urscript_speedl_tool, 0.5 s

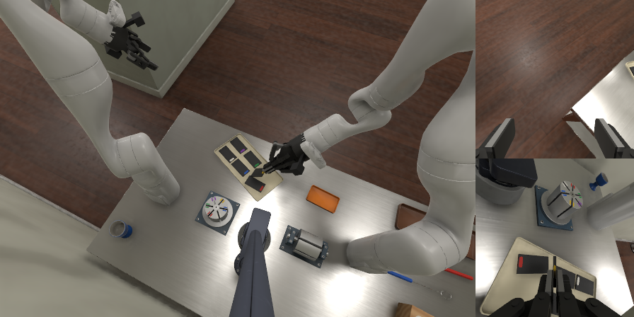R 102 693 293, -71 67 -22, -68 -58 45, 3. L -287 577 635, 53 82 22, 41 -2 -91, 85. Camera 1644, 0 91 42, 100 0 0

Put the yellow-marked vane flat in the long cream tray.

speedl(in_tool([-0.064, -0.059, -0.008, -0.23, 0.03, -0.24]), a=5) # right
rq_move(255) # right
speedl(in_tool([0.000, 0.000, 0.000, 0.00, 0.00, 0.00]), a=5) # left
rq_move(0) # left
